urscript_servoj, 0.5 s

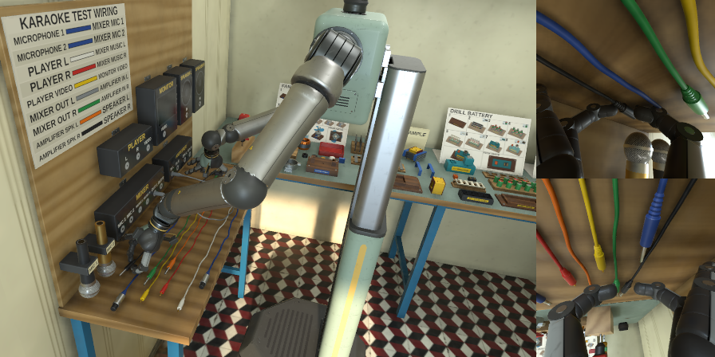R joints 22 17 -48 73 -6 -88 37, 531 -219 32, 16 -46 -87, 98 19 8, 21, tips 0 -20 129, 23 101 131, 0 18 130, -23 102 129. L joints 24 41 -61 76 -13 -54 25, 556 369 4, 44 33 -84, -70 71 -8, 20, tips 0 20 128, 23 -103 129, 0 -18 131, -23 -103 129. Torso joints 936. Base. Camera 12 1140 821, 17 -86 -48, -97 -24 9
servoj([0.3767, 0.2997, -0.8346, 1.2805, -0.1067, -1.5288, 0.6511]) # right
rq_move(213) # right
set_thumb([0.000, -0.020, 0.129]) # right
set_index([0.023, 0.101, 0.131]) # right
set_middle([0.000, 0.018, 0.130]) # right
set_ring([-0.023, 0.102, 0.129]) # right
servoj([0.4182, 0.7199, -1.0620, 1.3271, -0.2185, -0.9477, 0.4416]) # left
rq_move(215) # left
set_thumb([0.000, 0.020, 0.128]) # left
set_index([0.023, -0.103, 0.129]) # left
set_middle([0.000, -0.018, 0.131]) # left
set_ring([-0.023, -0.103, 0.129]) # left
set_torso([0.936])
set_base([0.000, 0.000, 0.0000])

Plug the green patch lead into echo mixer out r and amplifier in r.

servoj([0.3797, 0.2964, -0.8334, 1.2734, -0.1078, -1.5274, 0.6493]) # right
rq_move(212) # right
set_thumb([0.000, -0.021, 0.129]) # right
set_index([0.023, 0.104, 0.127]) # right
set_ring([-0.023, 0.102, 0.130]) # right
servoj([0.4197, 0.7137, -1.0683, 1.3105, -0.2111, -0.9334, 0.4376]) # left
rq_move(236) # left
set_thumb([0.000, 0.016, 0.129]) # left
set_index([0.023, -0.102, 0.129]) # left
set_middle([0.000, -0.011, 0.131]) # left
set_ring([-0.023, -0.103, 0.128]) # left
set_base([0.000, 0.000, -0.0004])
